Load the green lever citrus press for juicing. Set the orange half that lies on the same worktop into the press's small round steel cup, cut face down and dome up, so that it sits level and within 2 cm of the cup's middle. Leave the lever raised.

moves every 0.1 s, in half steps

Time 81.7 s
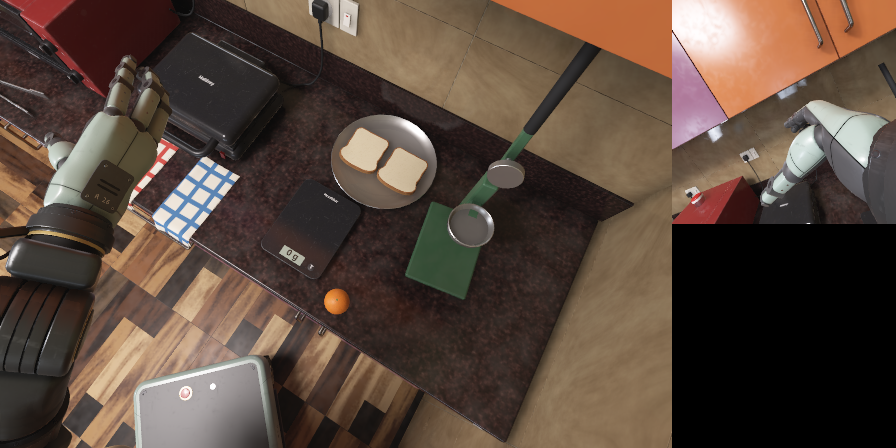C570 R433584319454535582578472556096t515488623i521606624m504606625r487607622e425593246

R500500502
Rm500498500
Ri498500500m500481499r500489501
Ri496500500m500456485r500458494
Ri495500500m502445462r502437467
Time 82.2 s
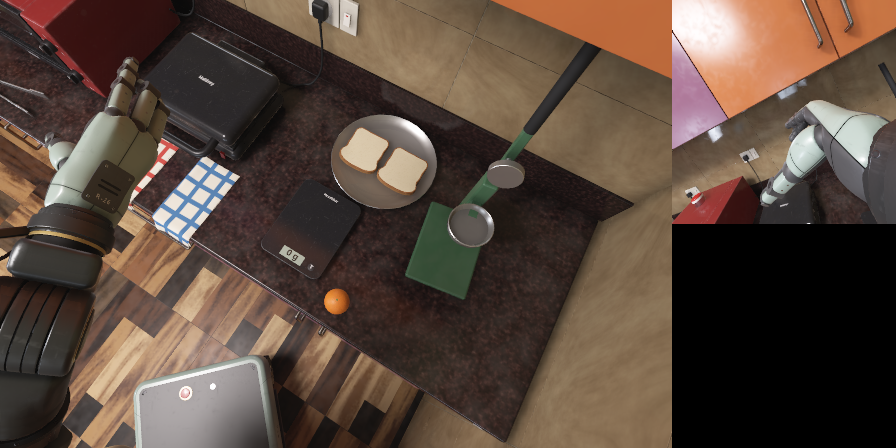C570 R434585319454535582578472556085t515488623i518605624m504571617r487576620e425593246

Rm502460457r503450448
Ri498500500m502483470r502479458
Rr501497480
Rm500499494r500499493
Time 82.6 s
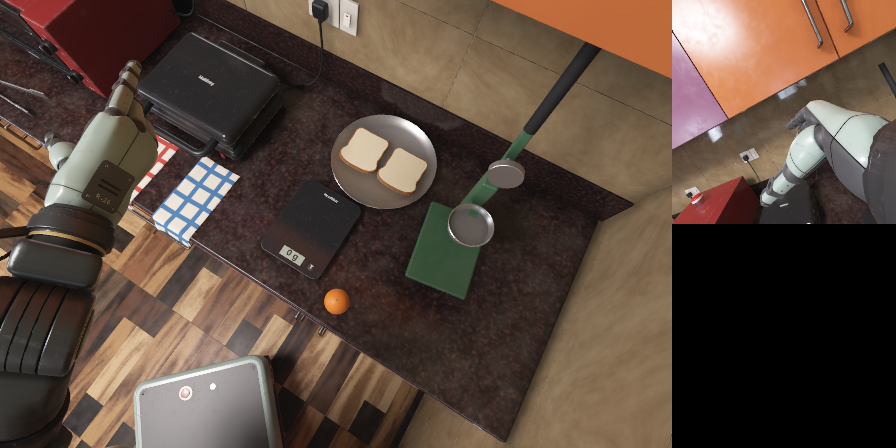C570 R434585319454535582578472555072t515488623i515605624m506543579r490540571e425593246

Ri499500500m500500495r500500495
R502504502498504500500t500503501i500496501
R506514499494508503500t500507501i500493501
R514530496491516507500t500510501i500491501
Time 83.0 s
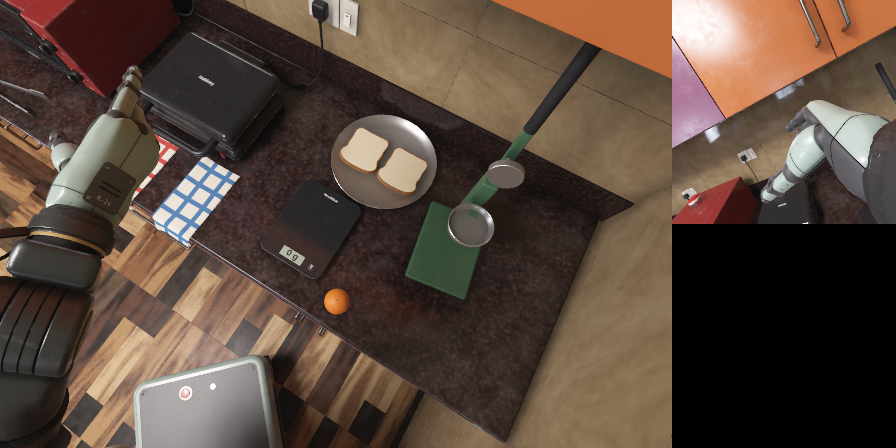C570 R434586319456536583580474554063t515493624i515599625m506543574r490540566e424593246

R519548491485524510500t500511500i500491500
R527564488480530513500t500510500i500494500
R532574486478536513500t500505500i500494500
R536580485476538513500i500498500
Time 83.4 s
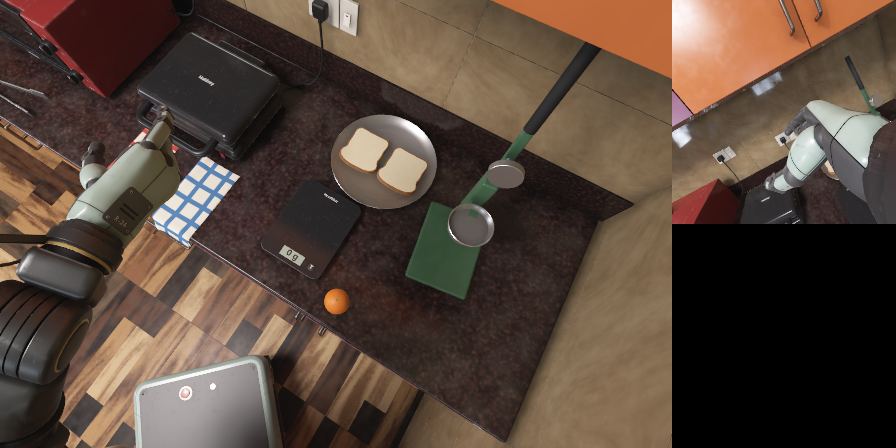C570 R439596317467541585590485542048t515503624i515590625m506543574r490540566e421597245

R536584483476540513500t500509500i500491500m500500499r500500499
R536588483476542513500t500502500i500498500m500501500r500501500
R538590481475542511500t500507500i500493500m500500499r500500499
R538592481475542511500t500498500i500502500m500500501r500500501
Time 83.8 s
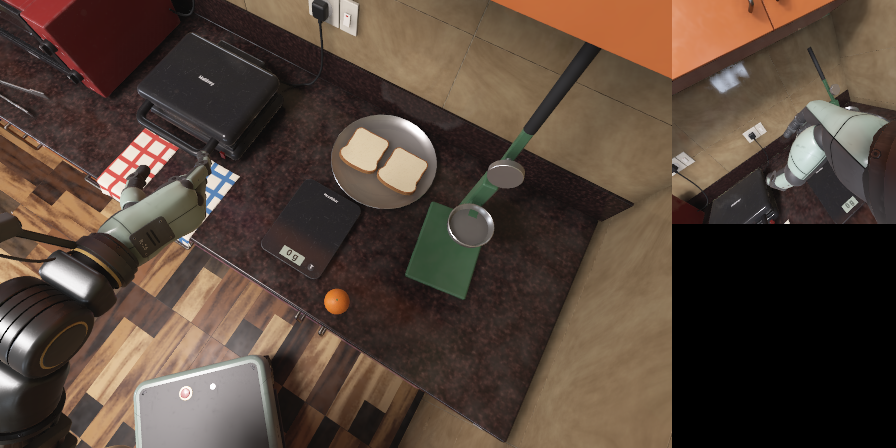C570 R446611314483551584598496522040t515509624i515584625m506544574r490540566e417603246

R538592479475542509500
R540596479475544509500
R539598477475544507500
R539602475477544507500r500500499
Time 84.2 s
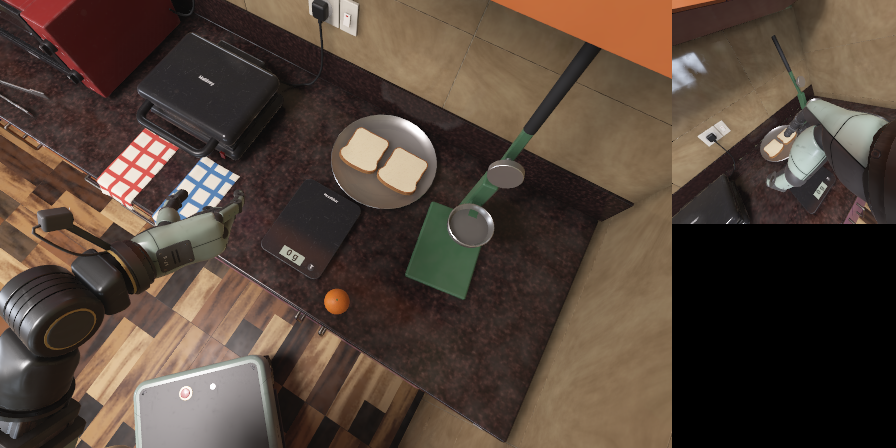C570 R453628310500562579600503497044t515507624i515587625m506544575r490540567e415609249

R539606473477544507500
R538610469479544507500
R540612466478546505500
R540616464480546503500
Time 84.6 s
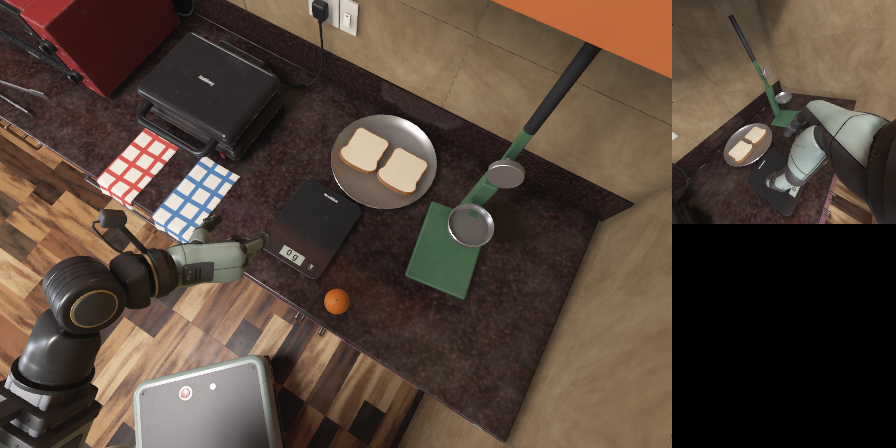C570 R460646304516570569596505472044t515506624i515587625m506544575r490540566e414619253

R539618462482546502500
R539622461484546502500
R537622457486544502500
R536624455488544500500
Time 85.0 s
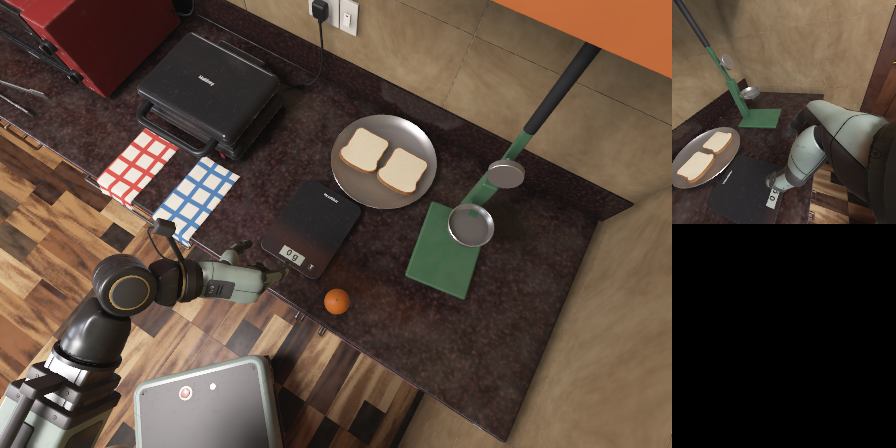C570 R467667297532576557586503448044t515506624i515587625m506544575r490540566e415632257

R534624453490544499500
R534622451492542499500
R532620449494542499500
R528612450496538501500
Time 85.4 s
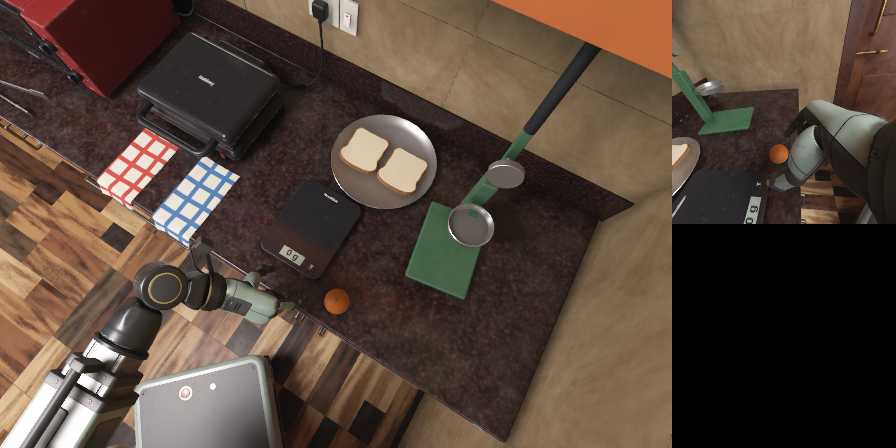C570 R473687288545577545571500429044t515506624i515587625m506544575r490540566e418648260

R524598456498532500500
R518576465500524500500
R511552476500516500500
R506532485500510500500
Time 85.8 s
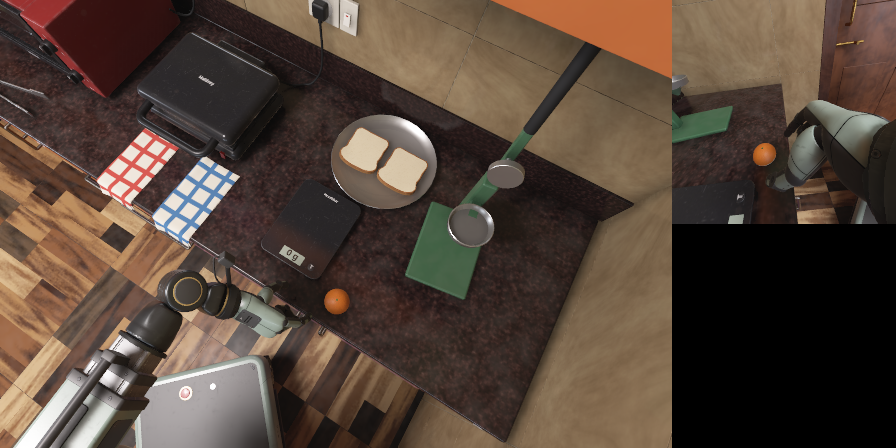C570 R477699282551577539561500421044t515506624i515587625m506544575r490540566e420659261

R503516492500506500500
R501508496
hold
hold
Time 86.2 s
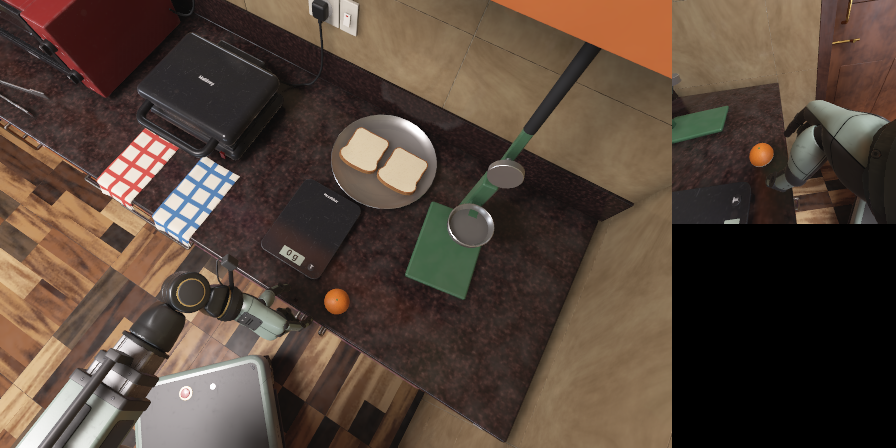C570 R477701281551577538559500420044t515506624i515587625m506544575r490540566e421661261

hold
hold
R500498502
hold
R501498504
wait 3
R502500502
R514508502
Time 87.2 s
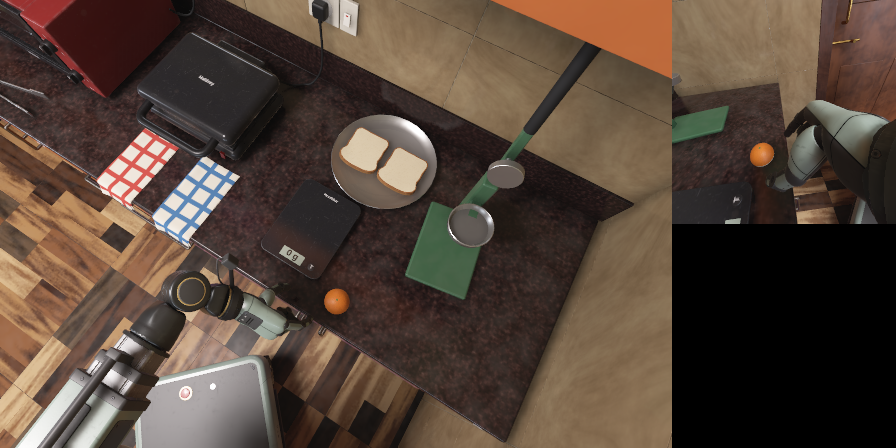C570 R477701281551577538559500420044t515506624i515587625m506544575r490540566e421660261

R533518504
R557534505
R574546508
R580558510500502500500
